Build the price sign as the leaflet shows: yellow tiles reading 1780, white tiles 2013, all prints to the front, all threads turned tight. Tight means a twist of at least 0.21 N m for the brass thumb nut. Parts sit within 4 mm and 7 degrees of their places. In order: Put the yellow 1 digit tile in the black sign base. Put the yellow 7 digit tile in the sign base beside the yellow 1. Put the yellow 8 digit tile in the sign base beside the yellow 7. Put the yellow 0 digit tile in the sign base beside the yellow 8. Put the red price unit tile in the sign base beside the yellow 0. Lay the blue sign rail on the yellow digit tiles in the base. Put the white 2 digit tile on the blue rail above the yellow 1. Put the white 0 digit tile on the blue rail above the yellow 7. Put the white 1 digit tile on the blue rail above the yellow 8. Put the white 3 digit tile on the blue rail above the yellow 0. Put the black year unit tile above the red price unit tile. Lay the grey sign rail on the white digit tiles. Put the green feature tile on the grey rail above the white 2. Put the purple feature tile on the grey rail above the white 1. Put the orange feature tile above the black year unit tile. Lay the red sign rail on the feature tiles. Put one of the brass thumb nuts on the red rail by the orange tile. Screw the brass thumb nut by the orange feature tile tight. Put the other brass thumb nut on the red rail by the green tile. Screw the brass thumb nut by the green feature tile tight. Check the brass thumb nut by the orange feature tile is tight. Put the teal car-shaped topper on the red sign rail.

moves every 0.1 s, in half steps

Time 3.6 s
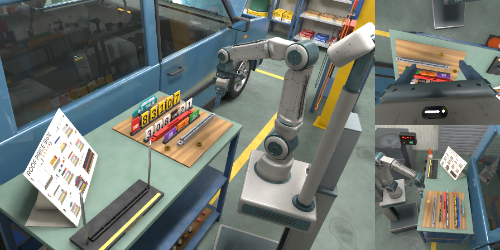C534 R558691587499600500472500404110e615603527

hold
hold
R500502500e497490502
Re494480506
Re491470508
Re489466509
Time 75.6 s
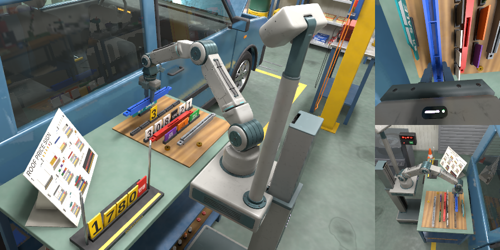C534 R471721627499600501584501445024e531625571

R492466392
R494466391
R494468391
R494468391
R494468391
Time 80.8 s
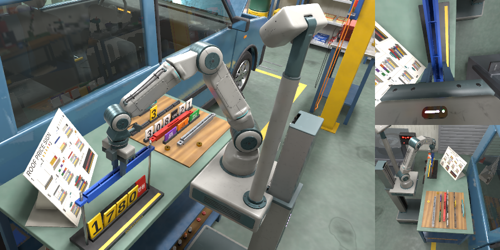C534 R460705465499600500584501446024e527605507

R500588500
R500592500
R500590500
R500582500
R500564500
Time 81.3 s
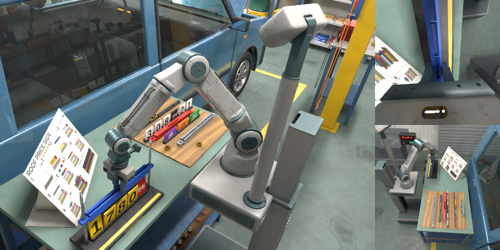C534 R460727464499600500584500446024e517613504

R502544499
R502530499
R500522500
R501516502
hold
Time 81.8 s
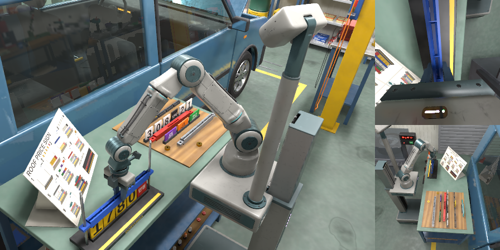C534 R460734464499600500584501446024e513617503

hold
R500500500
R500502500500500500512
hold
R500500500
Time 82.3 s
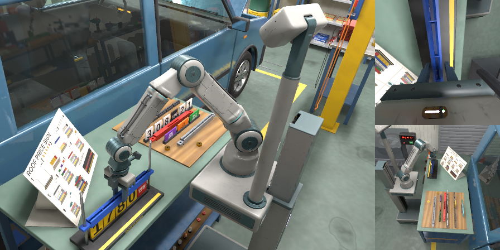C534 R460734464499600500584501446036e513617502

hold
R500496500
R500478500
R500454504500500500492
R499432523
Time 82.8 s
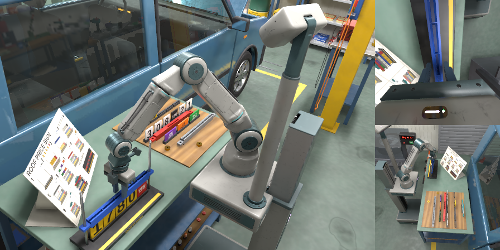C534 R460728465499600500584501446028e515615503

R499424547
R499436576
R498456598
R497472609498500501500
R499480613
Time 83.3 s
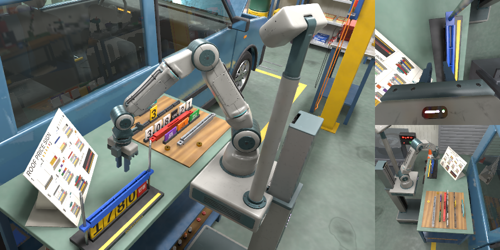C534 R460715488498600499584501446028e525606515

R503484615
R507490613
R513496612500500500500
R520500613
R526502612
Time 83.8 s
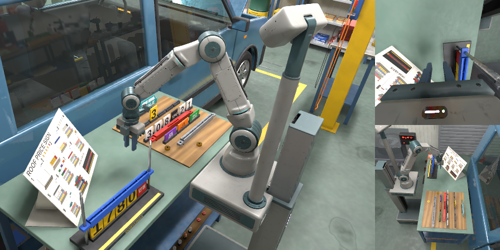C534 R463713517498600499584501446028e533602526

R531506611498500501500
R534508609
R538510607
R539510606500500500500
R539512606
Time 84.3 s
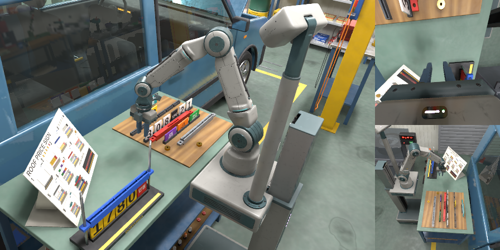C534 R473716545498600498584501446028e540601536

R540512608498500501500
R539512606
R539510606
R539510606500500500500
R539512606
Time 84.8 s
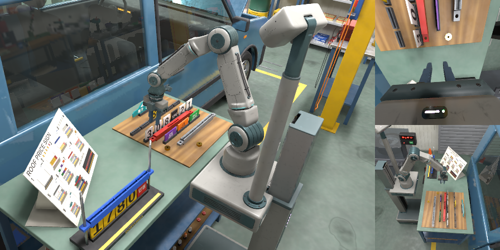C534 R483719573497600497584501446028e545602547

R539512606498500501500
R539512606
R542512607
R541512605
R541512605500500500500
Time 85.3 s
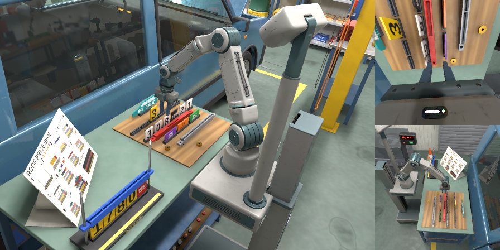C534 R494722600497600496584501446028e549607560

R539512606
R539512606498500501500
R541514605e511534551
R541514605
R541514605
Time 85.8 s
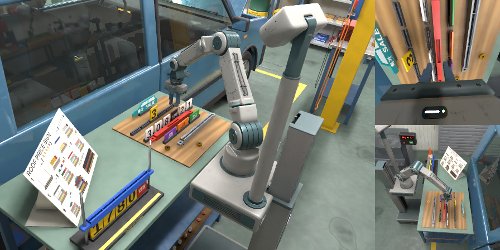C534 R505725628496600495584500446028e553616574

R539516606501500502500
R541520605
R539526602
R537536594500500500500
R532544581
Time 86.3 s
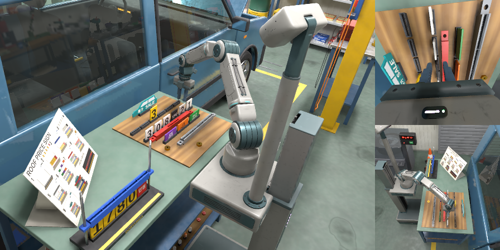C534 R515731652496600494584501446028e556631589

R523546556
R510540529
R503524510
hold
hold
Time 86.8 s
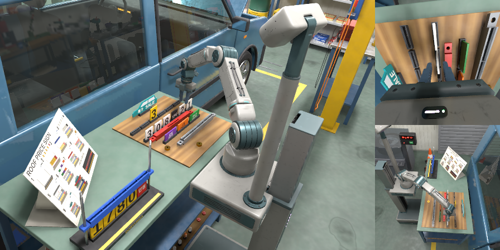C534 R518739660496600495584501446028e557639595

hold
hold
hold
R500524500
R500548500
R500548500
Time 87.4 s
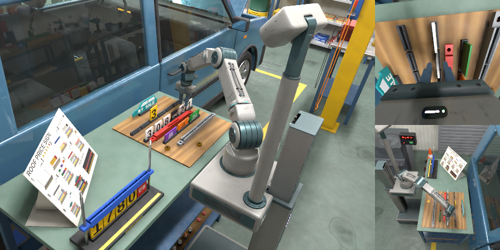C534 R518744660496600495584501447028e556642596

R500528500
R500510500
R500506500
hold
hold
R502500499500500500472
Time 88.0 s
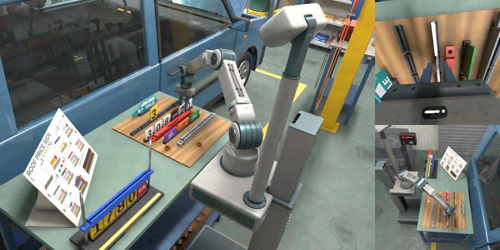C534 R518748660496600495584501446028e556644597

hold
R500500500
hold
hold
hold
R500472500
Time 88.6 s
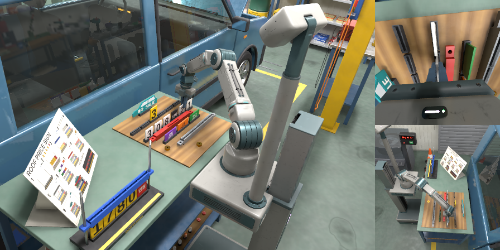C534 R518748660496600495584501446005e556644597

R504444495
R520418482
R533412461
R524416436
R506430414
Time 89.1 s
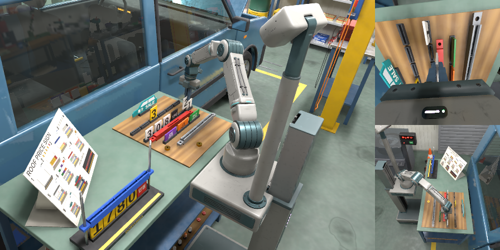C534 R523729652495600495584501446005e561628588

R487448399
R475462395
R467474392
R462480393
R460482392
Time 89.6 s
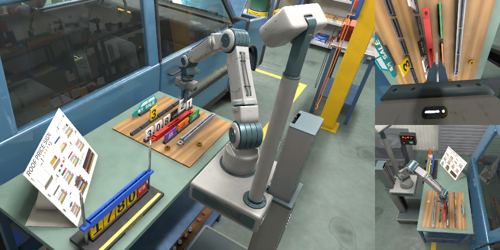C534 R516720625496600495584501446005e561611571

R460484392
R460486392
R460486392
R460486392
R458486393
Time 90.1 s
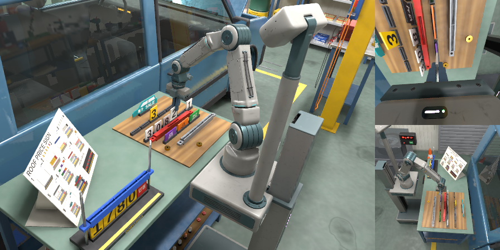C534 R506716600496600495584501446005e558602555

R458488393
R458488393
R458486393
R460486392
R460488392
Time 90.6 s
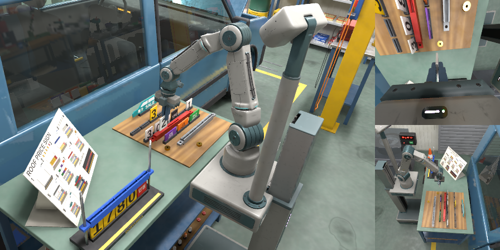C534 R494713569496600495584501446005e555597542

R458488393
R458488393
R458488393
R458488393
R458486393
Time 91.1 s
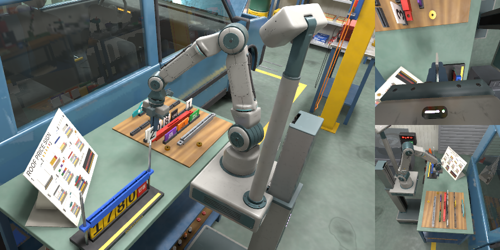C534 R483710541496600495584501446005e552596533

R458486393
R460488392
R458490393
R458492393
R460492392
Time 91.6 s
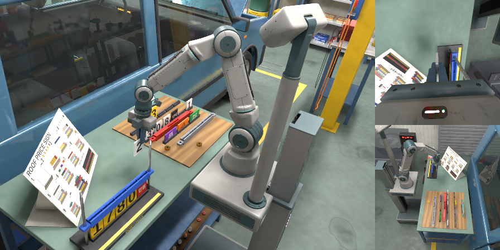C534 R473707516496600495584501446005e545597527

R460494392
R460494392
R460496392
R461498391
R461500391
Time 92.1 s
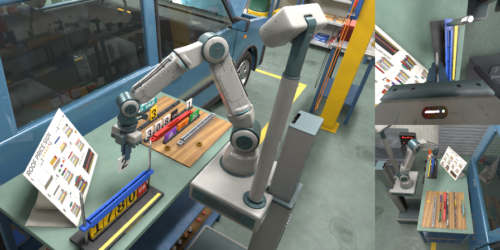C534 R461706485496600494584500446005e532602519

R461500391
R460502392
R461504391
R462508393
R462518395
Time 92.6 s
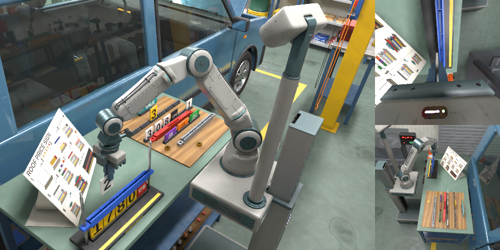C534 R451706457496600494584500447005e518612507

R464530403
R475540427
R484540456
R495526482
R498510497
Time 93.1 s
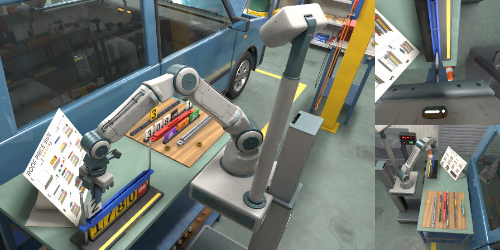C534 R444715440496600494584500446005e509622496

hold
R501498502500502500500
hold
R500498500500500500500
R500500500500500500508
